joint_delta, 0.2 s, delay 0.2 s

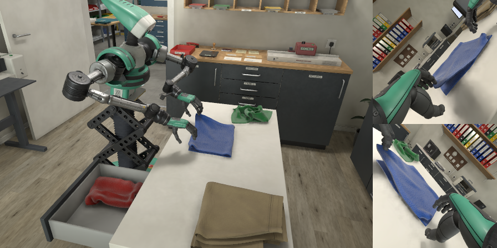R joints 70 98 -88 129 20 -19 55, 466 -316 839, 35 1 -94, 87 37 33, 55, tips 15 12 125, 21 82 126, 4 82 125, -12 82 122, -28 85 109. L joints 79 29 -103 127 -2 -87 87, 436 -32 837, 45 -1 -89, -85 30 -43, 55, tips 15 -12 124, 21 -82 126, 4 -81 125, -12 -82 122, -28 -84 109. Torso joints 207. Base. Camera 740 -1414 1520, -22 86 -47, 97 26 2

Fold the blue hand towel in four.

R446503639497887468130501t500500500i500500500m500500500r500500500l500500500 L545558562538641552427499t500500500i500501500m500499500r500500500l500499500 B500500500
